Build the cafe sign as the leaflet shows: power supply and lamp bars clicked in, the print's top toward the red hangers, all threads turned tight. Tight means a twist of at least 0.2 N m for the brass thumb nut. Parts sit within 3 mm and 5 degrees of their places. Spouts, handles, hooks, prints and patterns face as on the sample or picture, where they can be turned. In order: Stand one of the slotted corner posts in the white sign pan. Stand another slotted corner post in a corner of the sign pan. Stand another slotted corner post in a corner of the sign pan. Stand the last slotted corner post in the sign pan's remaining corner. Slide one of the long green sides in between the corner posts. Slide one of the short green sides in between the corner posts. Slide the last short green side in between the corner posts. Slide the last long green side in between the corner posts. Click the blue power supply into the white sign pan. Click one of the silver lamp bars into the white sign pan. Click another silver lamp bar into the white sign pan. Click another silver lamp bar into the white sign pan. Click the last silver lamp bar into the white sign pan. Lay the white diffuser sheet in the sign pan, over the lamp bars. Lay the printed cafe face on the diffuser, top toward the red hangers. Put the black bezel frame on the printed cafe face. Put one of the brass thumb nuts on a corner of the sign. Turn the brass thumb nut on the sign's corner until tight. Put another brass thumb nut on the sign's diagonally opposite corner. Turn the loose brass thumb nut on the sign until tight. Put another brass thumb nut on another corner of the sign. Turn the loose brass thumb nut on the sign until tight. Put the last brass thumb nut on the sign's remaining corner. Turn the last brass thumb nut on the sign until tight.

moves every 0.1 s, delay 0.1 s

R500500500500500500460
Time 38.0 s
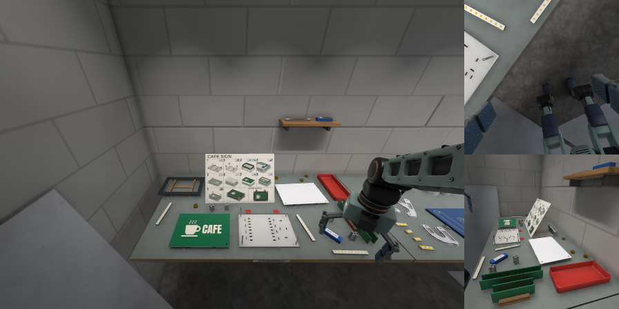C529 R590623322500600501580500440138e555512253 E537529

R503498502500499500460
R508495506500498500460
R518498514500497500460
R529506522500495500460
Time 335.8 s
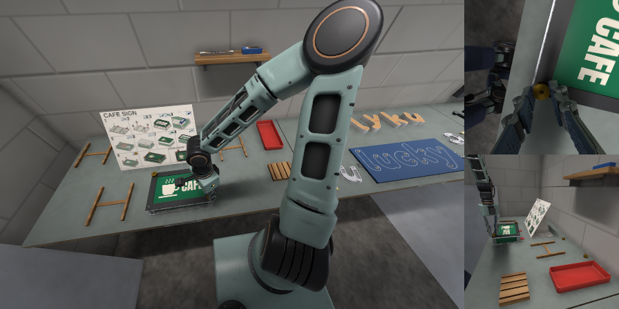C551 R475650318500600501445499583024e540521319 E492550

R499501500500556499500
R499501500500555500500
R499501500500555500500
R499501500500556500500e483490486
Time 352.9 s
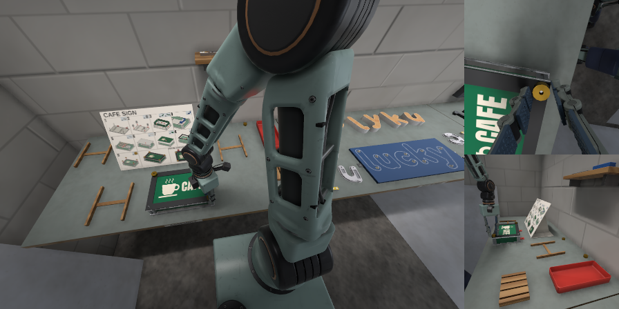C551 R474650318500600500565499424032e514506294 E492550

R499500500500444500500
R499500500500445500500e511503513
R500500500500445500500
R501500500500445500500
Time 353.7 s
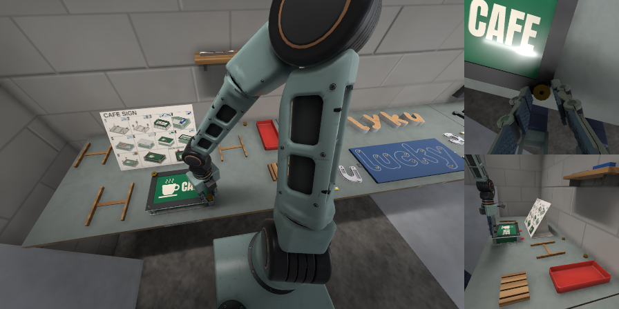C551 R474651318501600501570499572032e523509303 E492550

R500500500500444500500
R500500500500445500500
R500500500500445500500e520513519
R500500500500445501500
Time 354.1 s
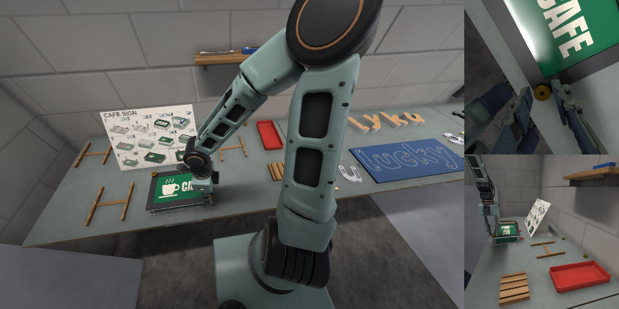C551 R474651318500600501495499600032e530513310 E492550

R500500500500445501500
R500500500501444500500
R499500500501445500500e518520520
R499500500500445500500
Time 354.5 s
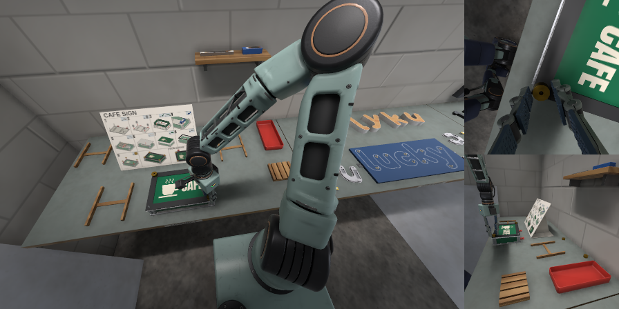C551 R474650318499600501423499563032e539520318 E492550

R500500501500445500500
R500501500501445500500
R500501499501444501500e515523516
R500500500500444500500
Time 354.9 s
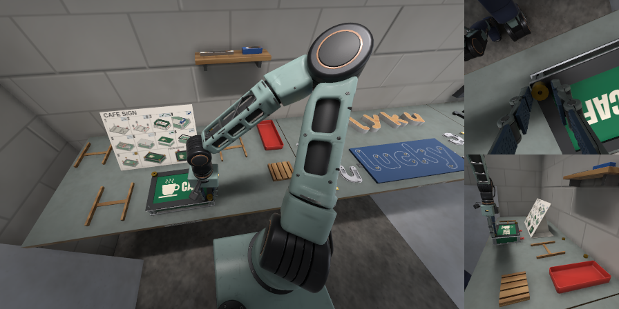C551 R474651318499600501401499487032e546529326 E492550

R500500501500448500500
R499500500500468500500
R500500499500489500500
hold
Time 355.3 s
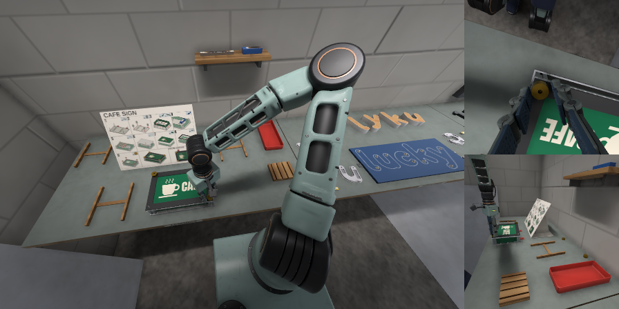C551 R474651318499600500426499433033e550537332 E492550

R500500500500500500467
hold
hold
hold
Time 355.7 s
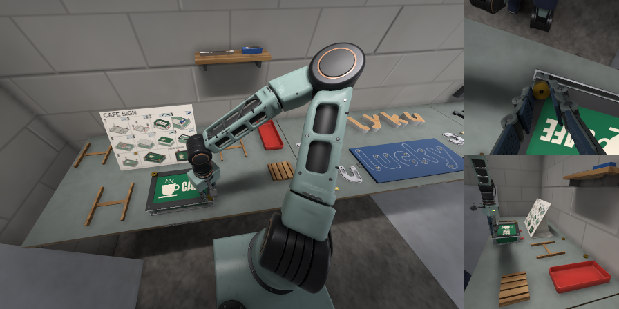C551 R474651318499600500426499433025e550537331 E492550

hold
hold
R499500499500504500500
R499500499500523500500e497493496
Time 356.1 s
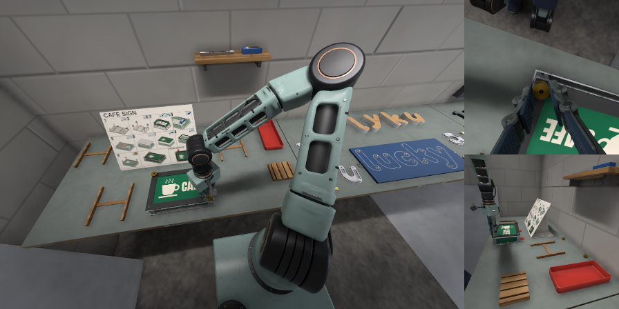C551 R474651318499600500426499433024e550537331 E492550

R499500499500544500500
R499500498500555500500
R498500498499557500500
R498500498499556500500e485480485
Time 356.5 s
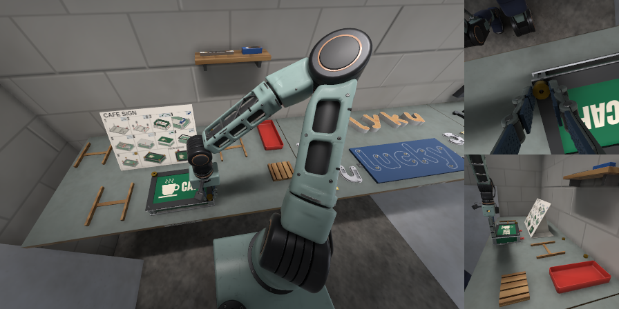C551 R475651318499600501400499490024e547531327 E492550

R498500498499557500500
R498500498499557500500
R497500498499558500500e480480482
R497500499500557500500
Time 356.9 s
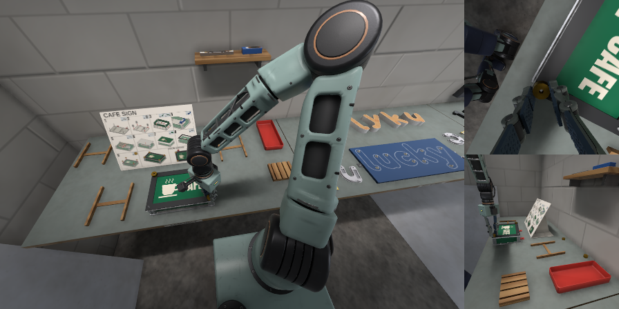C551 R475651318499600501426499567024e540522320 E492550

R497500499499557500500
R497500499499557500500e481487483
R497501499500557500500
R497501500500558500500
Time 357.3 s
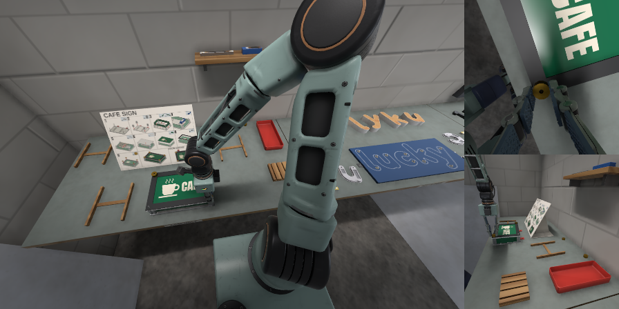C551 R475651318501600501500499600024e532515312 E492550

R497501500500557500500e484491485
R498501500500557501500
R498501501500557501500
R498501501500557500500
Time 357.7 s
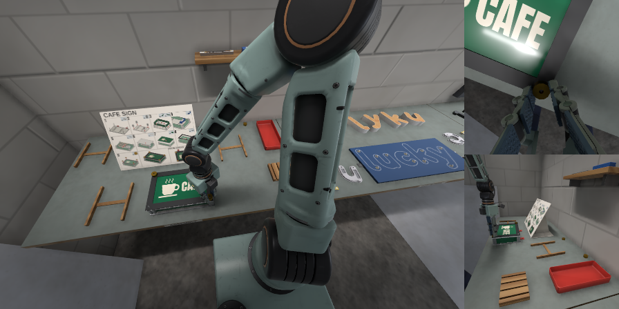C551 R475650318501600500575499567024e525510305 E492550

R498501501500557500500e487495490
R499501501500556500500
R499501501500556500500
R500501501500557499500
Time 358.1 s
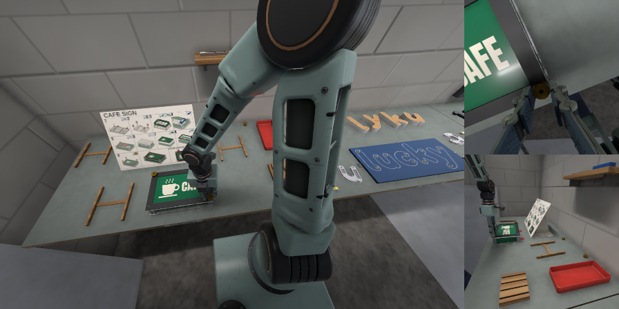C551 R474651318501600499599499490024e519508300 E492550

R500501501500557499500
R500501501500557499500
R501501501500557499500e491498493
R501501501500557499500
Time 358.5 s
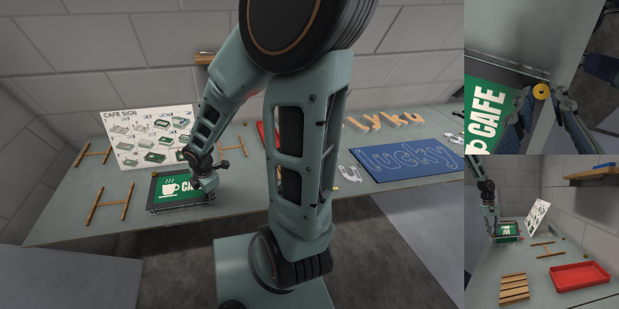C551 R474651318499600499558500419024e515506295 E492550

R501501501500556499500
R501501500500556499500
R502501500499552499510
R502501500499534499508
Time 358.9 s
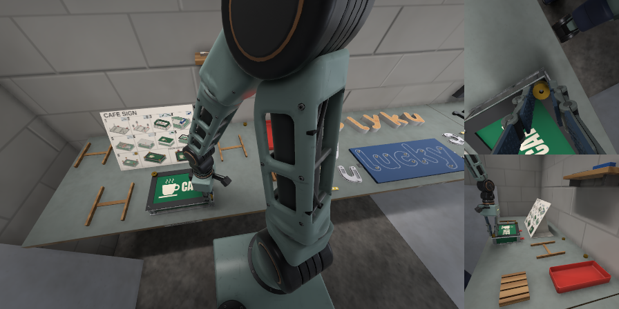C551 R474651318498600500479499402025e511506291 E492550

R500501500500514499500
R499500500
hold
hold
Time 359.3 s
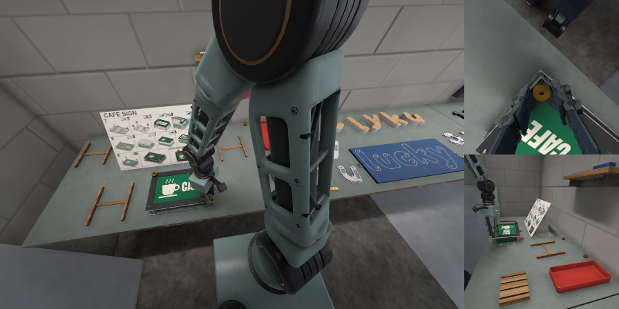C551 R474651318499600499458499409033e509506290 E492550

hold
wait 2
R500500500500477500500
R500500500500454500500
R500500500500445500500
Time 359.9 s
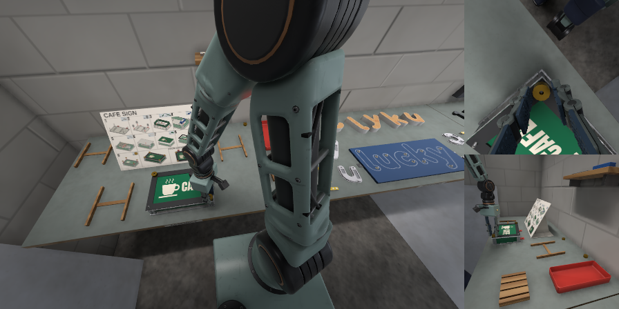C551 R474651318499600499480499402033e510506290 E492550

R500500500500444500500
R500500500500444501500
R500500500500444501500
R500500500500444500500
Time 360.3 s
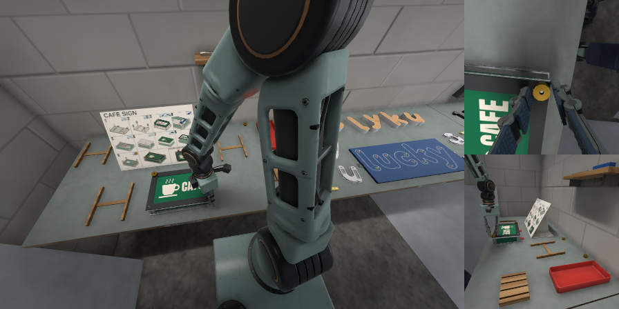C551 R474651318500600499559500419033e513506293 E492550

R500500500500444500500
R500500500500444500500
R500500500500445500500e511504511
R499500500500445500500
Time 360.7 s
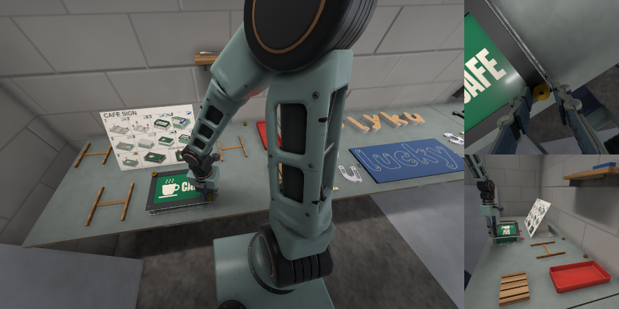C551 R474651318501600500600499491033e516507297 E492550

R500500500500445500500
R500500500500445500500
R500500500500445500500
R500500500500445500500e516507516
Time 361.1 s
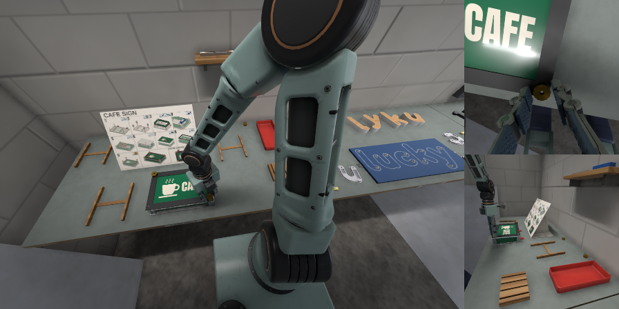C551 R474651318501600501574499567033e521509301 E492550

R500500500500445500500
R500500500500444501500
R499500500500444501500
R499500500500444500500
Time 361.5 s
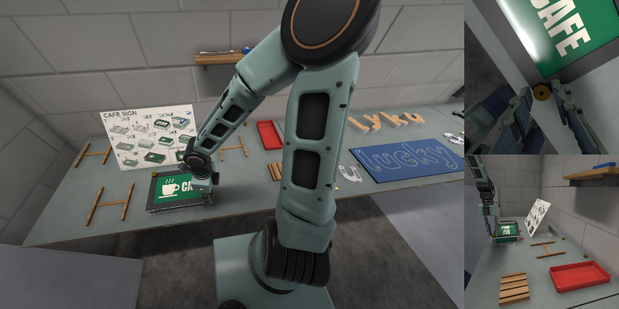C551 R474651318500600501500499600033e528512308 E492550

R500500500500445500500e519515519
R500500500500444500500
R500500500501445500500
R499500500501445501500e519519520
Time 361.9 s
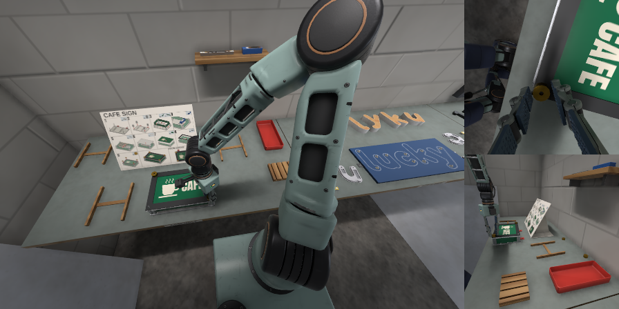C551 R474651318500600501426499568033e536518316 E492550

R500500500500445500500
R501500500500445500500
R500501500501445500500
R500501500501445501500e516523516
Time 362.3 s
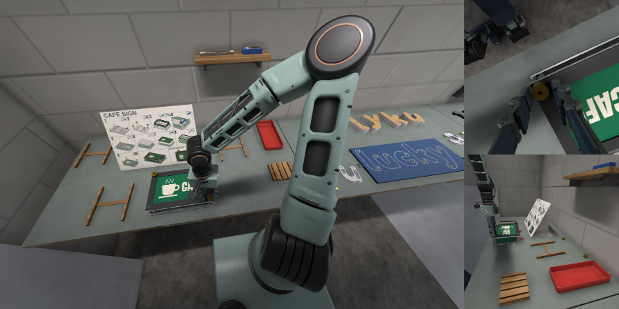C551 R474651318499600500400499492033e544526324 E492550

R500500500500448500500
R500500500500468500500
R499500500500488500500
hold
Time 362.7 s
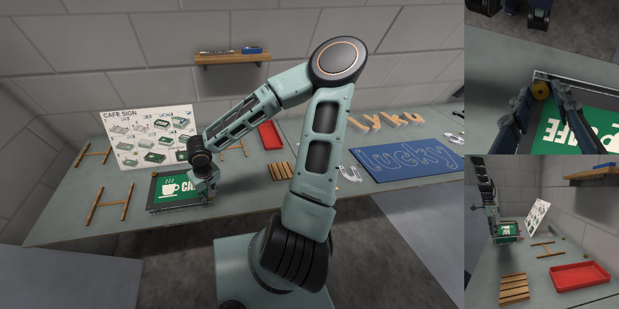C551 R474651318499600500423499437033e549534330 E492550

R500500500500500500467
hold
R500500499
hold
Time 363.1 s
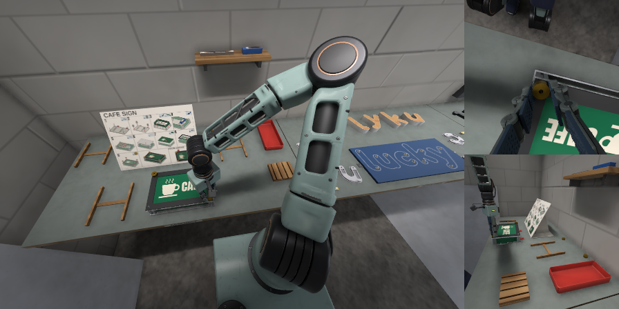C551 R474651318499600500423499436025e549534330 E492550

hold
hold
R499500499500504500500
R499500498499522500500
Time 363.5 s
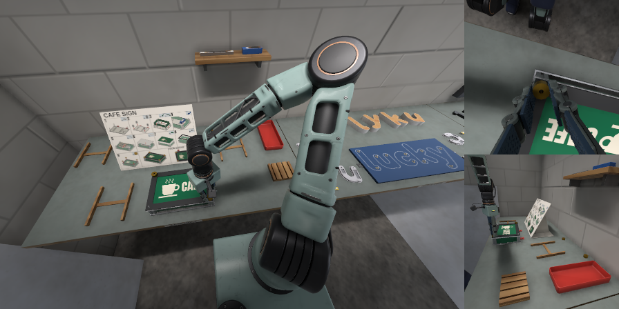C551 R474651318499600500423499437024e549534330 E492550

R499500498499541500500e492486490
R499500498499550500500
R499500498499553500500
R498500498499553500500e484480484
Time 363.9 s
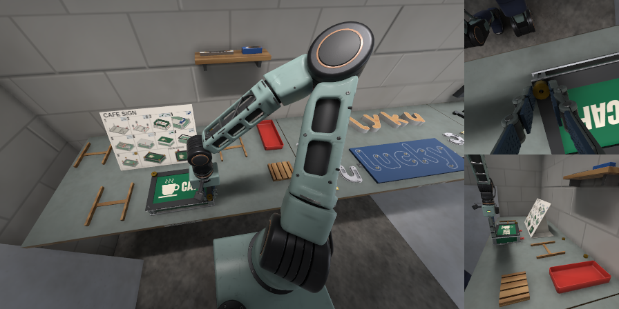C551 R475651318499600501400499491024e545528326 E492550

R498500498499553500500
R498500498499553500500e483482484
R498500498500553500500
R497500498500553500500
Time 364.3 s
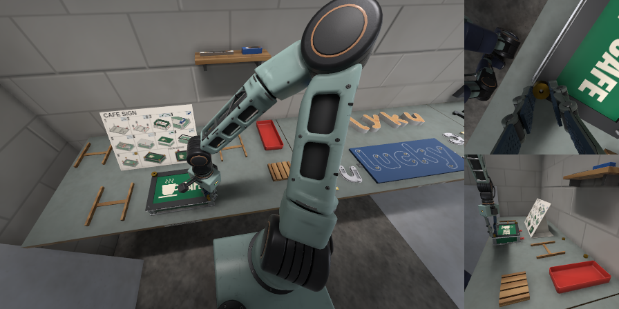C551 R475651318500600501423499564024e539520318 E492550

R497500499499553500500e482487484
R497500499499553500500
R497500499500554500500
R497500500500553501500e484491486
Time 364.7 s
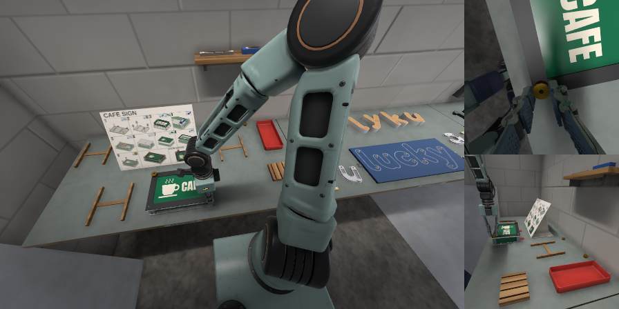C551 R475651318501600501489499599024e530514311 E492550

R497501500500554501500
R498501500500555501500
R498501500500555500500
R498501501500554500500
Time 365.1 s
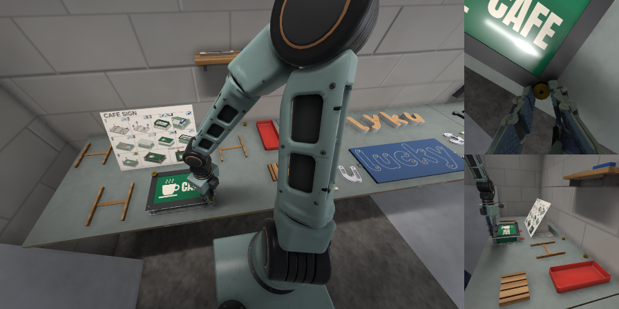C551 R475651318501600501562499579024e524510305 E492550

R499501500500551500500e490497490
R500500499500534500500
hold
hold
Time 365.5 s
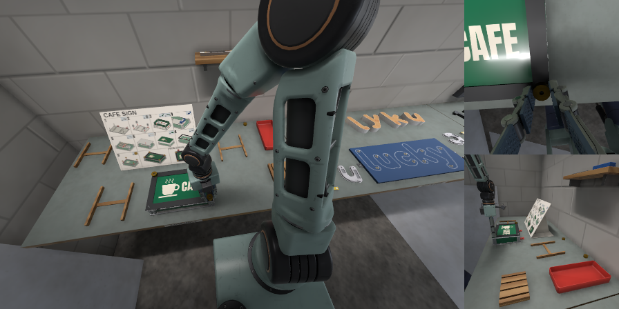C551 R474651318501600500594499533024e520508300 E492550

R499500500500502500500
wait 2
R499500500500502500510
R499500500500502500508
hold
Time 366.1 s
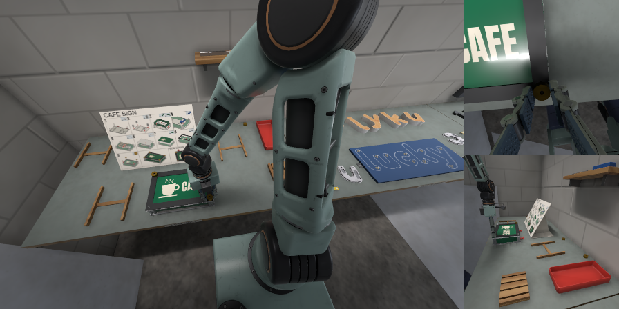C551 R474651318501600500595499532029e520508300 E492550

hold
hold
hold
R500494503
R500488509501499500500
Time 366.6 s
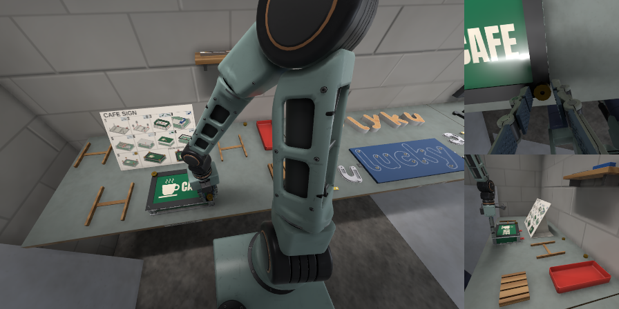C551 R474651318501600500595499531032e520508300 E492550

R499487525503498501500
R497489541504497502509
R496493551505496502500
R495496556506495502500
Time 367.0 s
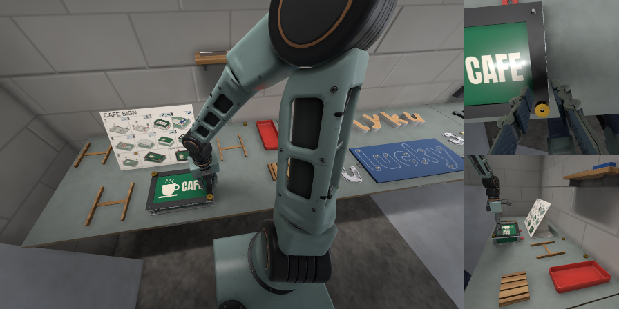C551 R473645331499600504594500534035e523508300 E492550

R495499557507495503500
R495500558507495503500e506513523
R495500559507495503500e506515524
R495501558507495503500e504515523
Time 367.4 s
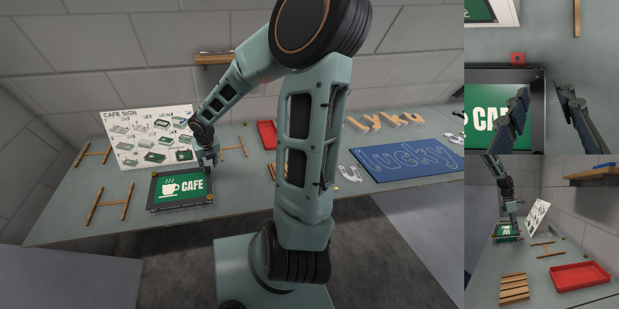C551 R471645355494599513591500541041e525513309 E492550

R495502558507496503500e504517524
R495503558507496503500e505519524
R495504558507495503500e505521524
R495504557507495504500e505522524
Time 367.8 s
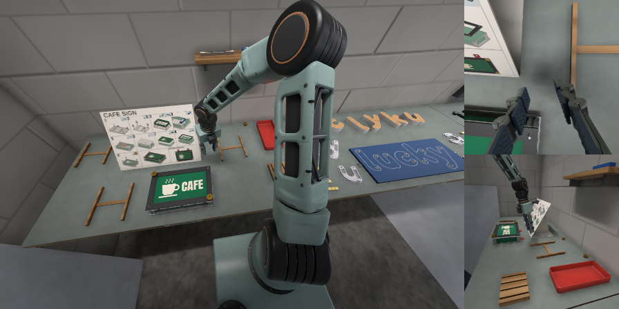C551 R468646380489597521588500547041e527521320 E492550

R495504558507495504500e505524524
R495505558507495504500e506527525
R495507558507495504500e506531525
R494507557507496504500e505533524
